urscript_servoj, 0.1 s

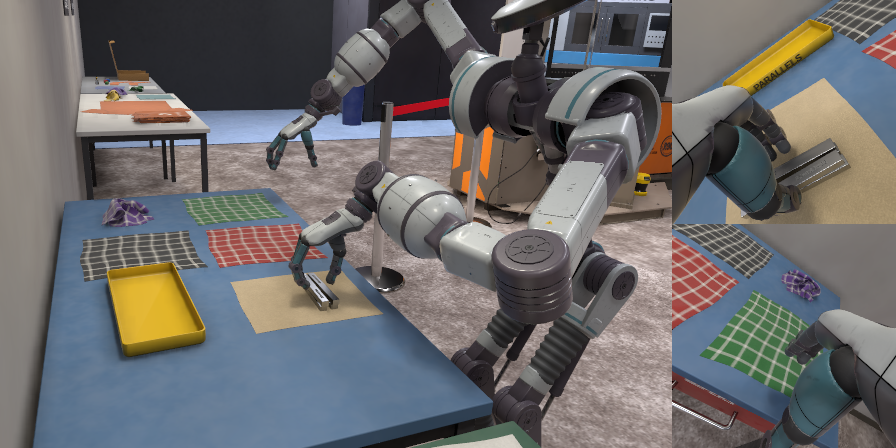R joints 34 128 -54 112 -6 10 117, 464 -690 990, 0 0 -100, 100 0 0, 119, tips 21 -14 152, 30 130 154, 6 130 155. L joints 89 35 -82 125 27 -93 85, 626 -6 894, 6 -1 -100, -100 -2 -6, 44, tips 21 -26 153, 30 -90 155, 5 -91 154. Torso joints 453. Base. Camera 1045 1103 1433, -36 -87 -33, -93 37 4
servoj([0.5893, 2.2271, -0.9381, 1.9546, -0.0977, 0.1800, 2.0380]) # right
rq_move(0) # right
set_thumb([0.021, -0.014, 0.152]) # right
set_index([0.030, 0.130, 0.154]) # right
set_middle([0.006, 0.130, 0.155]) # right
servoj([1.5543, 0.6060, -1.4242, 2.1734, 0.4749, -1.6159, 1.4809]) # left
rq_move(160) # left
set_thumb([0.021, -0.026, 0.153]) # left
set_index([0.030, -0.090, 0.155]) # left
set_middle([0.005, -0.091, 0.154]) # left
set_torso([0.453])
set_base([0.000, 0.000, 0.0000])

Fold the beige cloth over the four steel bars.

servoj([0.5900, 2.2285, -0.9384, 1.9569, -0.0977, 0.1784, 2.0380]) # right
servoj([1.5680, 0.6374, -1.4090, 2.2046, 0.5105, -1.5963, 1.4336]) # left
rq_move(161) # left
set_index([0.030, -0.091, 0.155]) # left
set_middle([0.005, -0.090, 0.154]) # left
